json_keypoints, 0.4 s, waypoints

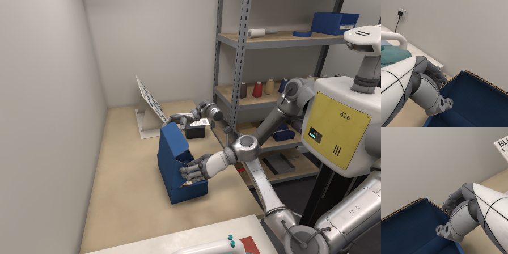R 671 -303 171, 57 66 -49, 79 -60 11, 28, tips 15 29 134, 24 74 135, 7 71 135, -11 68 131. L 646 -67 172, 69 -53 -49, -65 -76 -10, 28, tips 15 -29 134, 24 -74 135, 7 -71 135, -11 -66 131. Base. Camera 774 509 700, -21 -83 -51, -97 24 0
{"right": {"points": [602.4, -381.8, 230.6, 651.8, -288.4, 168.9, 689.7, -317.3, 174.0], "thumb": [15.0, 28.8, 134.1], "index": [24.0, 74.4, 135.2], "middle": [7.1, 71.4, 134.7], "ring": [-11.3, 67.5, 131.0]}, "left": {"points": [562.8, -3.9, 230.2, 630.6, -85.4, 169.1, 661.6, -49.1, 173.9], "thumb": [15.0, -28.5, 133.9], "index": [24.4, -74.4, 135.1], "middle": [6.9, -71.1, 134.8], "ring": [-11.1, -65.7, 130.6]}, "base": [0.0, 0.0, 0.000]}

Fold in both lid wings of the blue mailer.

{"right": {"points": [592.6, -378.4, 227.7, 635.2, -280.1, 165.1, 685.6, -318.3, 171.7], "thumb": [13.5, 22.0, 134.1], "index": [25.0, 83.8, 133.3], "middle": [6.0, 79.7, 134.9], "ring": [-11.3, 79.5, 131.0]}, "left": {"points": [554.4, -9.4, 226.6, 616.6, -97.4, 164.9, 658.1, -49.4, 171.2], "thumb": [13.5, -21.8, 133.9], "index": [24.4, -83.4, 133.1], "middle": [6.5, -80.4, 134.9], "ring": [-11.2, -79.2, 131.0]}}
